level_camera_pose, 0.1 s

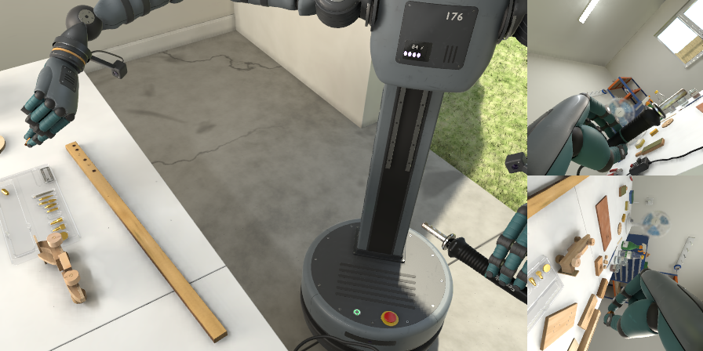R -400 573 739, -70 61 -37, 46 0 -89, 0, tips 16 38 125, 16 56 126, 6 45 64, -10 43 57, -22 41 52. L 302 555 431, -58 57 -58, 46 82 35, 16, tips 15 -30 124, 21 -61 125, 4 -61 125, -13 -59 122, -28 -57 109. Camera 771, 0 67 74, 100 0 0
R400643435430561463546500411000t500500500i500500500m500500500r500500500l500500500 L575639358442557442546582535016t500500500i500500500m500500500r500500500l500500500

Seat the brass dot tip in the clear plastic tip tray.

R400647435430561463546500411000t501510497i501490497r500499500l501499501 L576643358442557442545582536001t501480494i499512496m500504498r500503499
